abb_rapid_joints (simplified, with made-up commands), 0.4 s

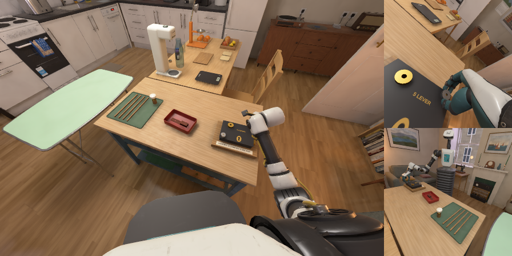R joints 11 31 103 13 -77 32, 488 -427 840, 0 1 -100, 90 -44 0, 18, tips 14 29 124, 24 63 126, 7 63 125, -10 41 57, -22 41 52. Torso joints 331. Base. Head -9 50. Camera 89 -18 1424, 60 -9 -80, -15 -99 0
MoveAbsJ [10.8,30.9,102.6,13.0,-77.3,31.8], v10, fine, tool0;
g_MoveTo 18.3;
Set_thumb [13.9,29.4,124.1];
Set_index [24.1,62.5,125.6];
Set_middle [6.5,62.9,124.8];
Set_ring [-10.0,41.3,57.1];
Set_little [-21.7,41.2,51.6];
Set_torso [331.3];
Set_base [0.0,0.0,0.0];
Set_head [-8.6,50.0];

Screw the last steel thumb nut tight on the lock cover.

MoveAbsJ [26.0,13.4,84.2,-24.6,-99.7,73.2], v400, fine, tool0;
g_MoveTo 3.8;
Set_thumb [16.7,42.5,120.6];
Set_index [22.3,54.2,123.3];
Set_middle [6.3,56.9,122.5];
Set_ring [-10.5,41.7,56.7];
Set_little [-21.4,41.5,51.2];
